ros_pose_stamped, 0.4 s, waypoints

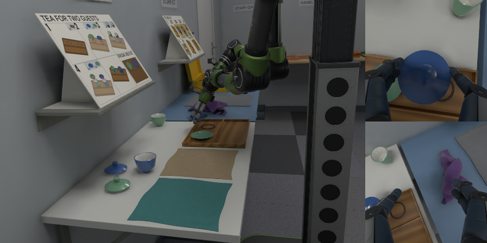R 392 -466 182, 53 -19 -83, -34 -94 -1, 101, tips 0 -60 146, 12 59 147, -12 59 147. L 430 -248 80, 48 5 -87, 6 -100 -2, 92, tips 0 55 145, 12 -52 147, -12 -56 146. Base. Camera 93 1190 511, 26 -92 -29, -97 -25 -7
right_pose: {position: {x: 0.3919, y: -0.4662, z: 0.1820}, orientation: {x: 0.942, y: -0.168, z: 0.288, w: 0.048}}
right_gripper: {position: 0.1014}
right_thumb: {thumb_x: 0.0000, thumb_y: -0.0597, thumb_z: 0.1457}
right_index: {index_x: 0.0115, index_y: 0.0586, index_z: 0.1467}
right_middle: {middle_x: -0.0115, middle_y: 0.0590, middle_z: 0.1469}
left_pose: {position: {x: 0.4302, y: -0.2477, z: 0.0795}, orientation: {x: -0.967, y: -0.028, z: -0.251, w: 0.020}}
left_gripper: {position: 0.0916}
left_thumb: {thumb_x: 0.0000, thumb_y: 0.0547, thumb_z: 0.1454}
left_index: {index_x: 0.0115, index_y: -0.0523, index_z: 0.1468}
left_middle: {middle_x: -0.0115, middle_y: -0.0559, middle_z: 0.1464}
base: {forward: 0.0000, left: 0.0000, turn_left: 0.000}

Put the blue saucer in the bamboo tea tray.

right_pose: {position: {x: 0.3919, y: -0.4662, z: 0.1819}, orientation: {x: 0.942, y: -0.168, z: 0.288, w: 0.048}}
right_gripper: {position: 0.1022}
right_thumb: {thumb_x: 0.0000, thumb_y: -0.0605, thumb_z: 0.1460}
right_index: {index_x: 0.0115, index_y: 0.0589, index_z: 0.1467}
right_middle: {middle_x: -0.0115, middle_y: 0.0599, middle_z: 0.1467}
left_pose: {position: {x: 0.3917, y: -0.3052, z: 0.0523}, orientation: {x: -0.968, y: -0.002, z: -0.250, w: 0.011}}
left_gripper: {position: 0.0768}
left_thumb: {thumb_x: 0.0000, thumb_y: 0.0436, thumb_z: 0.1458}
left_index: {index_x: 0.0115, index_y: -0.0454, index_z: 0.1470}
left_middle: {middle_x: -0.0115, middle_y: -0.0432, middle_z: 0.1473}
base: {forward: 0.0001, left: 0.0000, turn_left: 0.000}
